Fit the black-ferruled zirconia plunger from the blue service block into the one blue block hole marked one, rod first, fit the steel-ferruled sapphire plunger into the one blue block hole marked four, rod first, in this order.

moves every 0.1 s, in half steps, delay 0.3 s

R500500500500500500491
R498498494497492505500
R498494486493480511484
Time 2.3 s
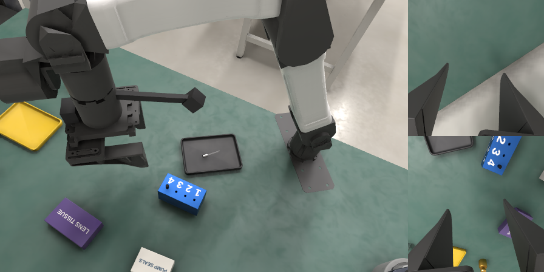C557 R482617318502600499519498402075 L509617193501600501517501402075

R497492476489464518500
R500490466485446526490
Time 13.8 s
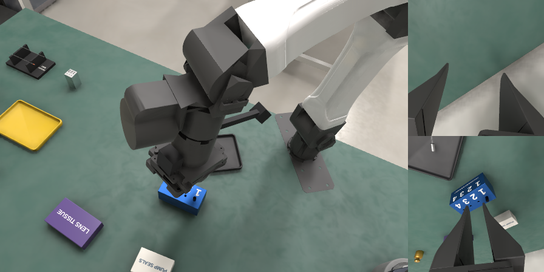C557 R505623310483598487565501424020 L509617193501600501517501402075

R509560549507510496500
R515572533505502494500
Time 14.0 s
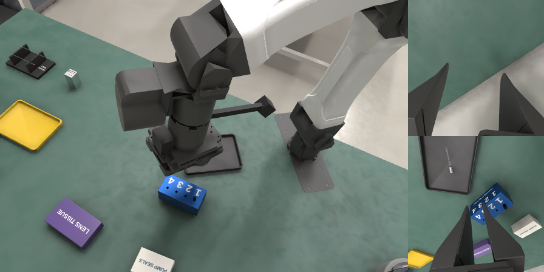C557 R507625320491600498545502411020 L509617193501600501517501402075

R510560518502498493500
R502544508499498496500
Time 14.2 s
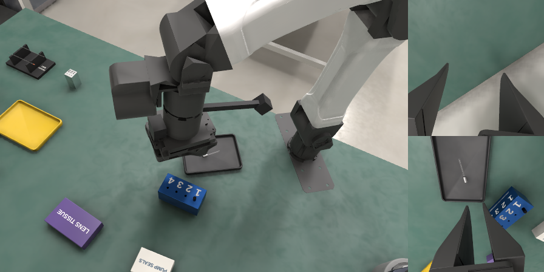C557 R507627324493600501538504408020 L509617193501600501517501402075

R499530504497498497500
R501520502
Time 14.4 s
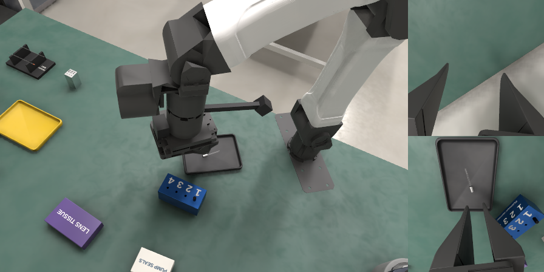C557 R509632327495600502537504407020 L509617193501600501517501402075

hold
hold
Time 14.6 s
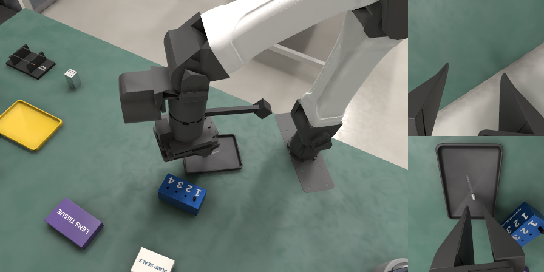C557 R510635328497600503537503407020 L509617193501600501517501402075

hold
R504510501499500496500
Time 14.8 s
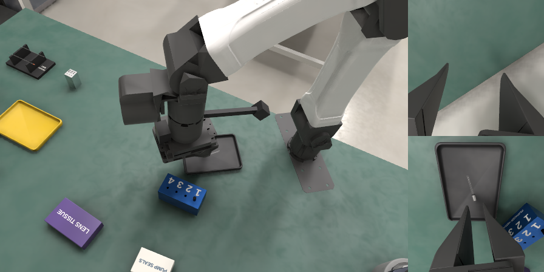C557 R509636328497600502537503407020 L509617193501600501517501402075

hold
hold
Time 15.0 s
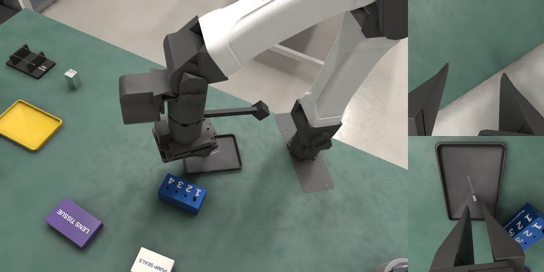C557 R509636328496600502537503407020 L509617193501600501517501402075

R503516503499496498500
R502522506499490498500
R505532509501488497500
R507538515503486497500
R508540512505490496500
R507538510
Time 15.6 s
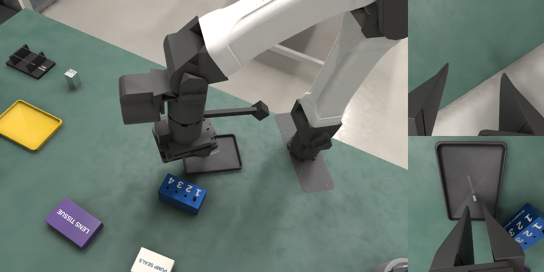C557 R509636328496600502538503407020 L509617193501600501517501402075

R505530509
R502524508504498499500
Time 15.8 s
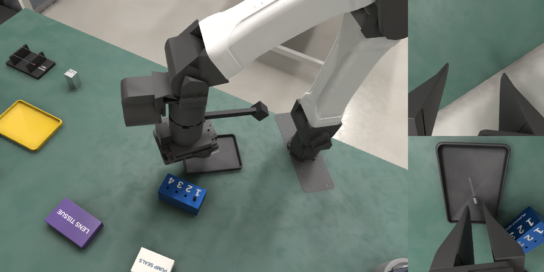C557 R510638328497600502540504408020 L509617193501600501517501402075

R502518508
hold
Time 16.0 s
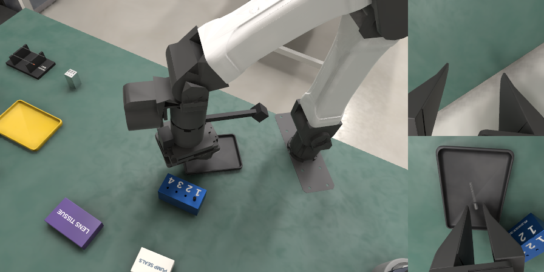C557 R511640329498600503542503409020 L509617193501600501517501402075

hold
hold
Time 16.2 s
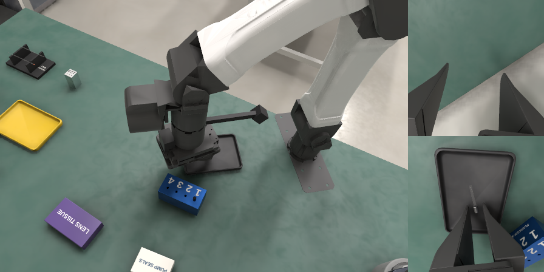C557 R511641329498600503542504409020 L509617193501600501517501402075

R501504504502500499480
R499498503500500500500
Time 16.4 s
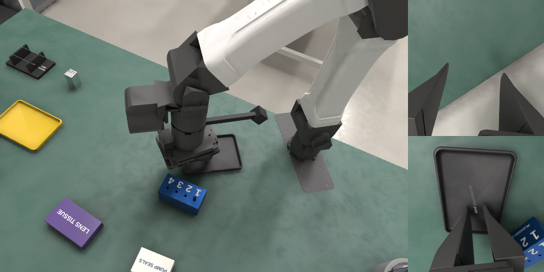C557 R510642329497600503542504409020 L509617193501600501517501402075

hold
R498498501
